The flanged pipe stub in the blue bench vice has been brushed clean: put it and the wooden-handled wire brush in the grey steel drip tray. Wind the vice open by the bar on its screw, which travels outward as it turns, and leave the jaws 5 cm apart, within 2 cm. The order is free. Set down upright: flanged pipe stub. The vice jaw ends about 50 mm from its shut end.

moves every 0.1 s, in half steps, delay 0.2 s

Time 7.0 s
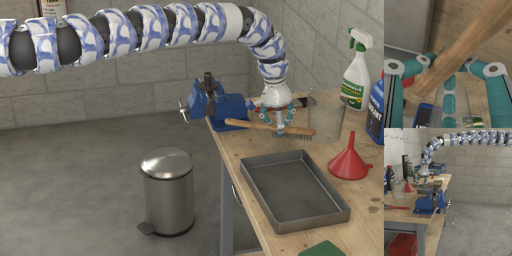C530 R557714613513599500503499600022t500474646i511509643m486511644e492620583

R512494415496548502500
R514496414494548500500
R515498412494546498500t500525488i499483495m504481494
R515500410495546496500
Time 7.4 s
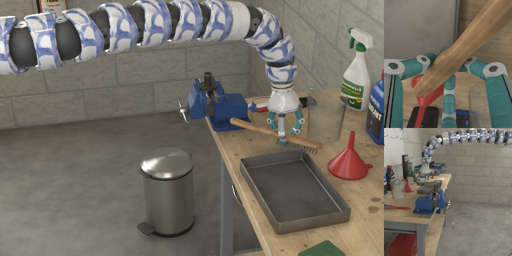C530 R559713599510599495529502596022t500474646i511509643m486511644e495616578

R512504407497546495500
R512506407497546492500
R510510406495548490500
R505512409495546490500
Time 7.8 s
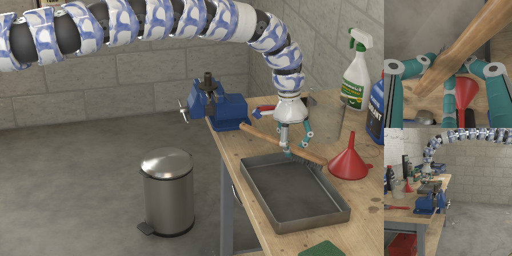C530 R562713584510599491553502585022t500474646i511509643m486511644e498612572

R507508416496542489500
R503506426496536489500
R502504443497528492500
R502502464498518493500
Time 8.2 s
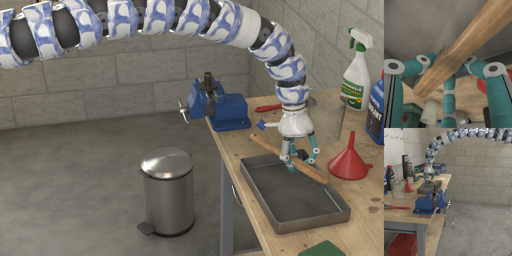C530 R563716569512598486573501568022t500474646i511509643m486511644e500609566

R496502480
R495500490498504499500
hold
hold
